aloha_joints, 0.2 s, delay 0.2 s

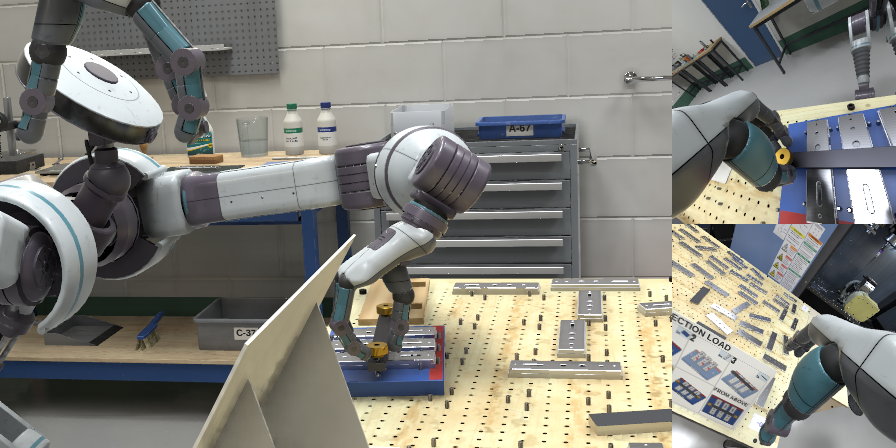R joints 32 116 32 52 112 -92 -22, 561 -811 443, 0 0 -100, 100 0 0, 119, tips 21 -14 152, 30 130 154, 6 130 155. L joints 133 3 -85 72 130 -89 -77, 658 -236 73, 1 0 -100, 85 53 1, 28, tips 20 -32 153, 34 -81 154, 9 -80 155. Torso joints 273. Camera 944 -1651 521, -22 96 -19, 97 22 -6
[2.320, 0.056, -1.479, 1.252, 2.270, -1.560, -1.342, 0.24, 0.020, -0.032, 0.153, 0.034, -0.081, 0.154, 0.009, -0.080, 0.155, 0.558, 2.019, 0.562, 0.904, 1.961, -1.613, -0.385, 1.00, 0.021, -0.014, 0.152, 0.030, 0.130, 0.154, 0.006, 0.130, 0.155, 0.273]

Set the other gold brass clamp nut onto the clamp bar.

[2.434, 0.244, -1.619, 1.573, 2.113, -1.010, -0.560, 0.31, 0.021, -0.029, 0.153, 0.034, -0.086, 0.155, 0.009, -0.087, 0.154, 0.557, 2.018, 0.562, 0.903, 1.960, -1.613, -0.386, 1.00, 0.021, -0.014, 0.152, 0.030, 0.130, 0.154, 0.006, 0.130, 0.155, 0.274]
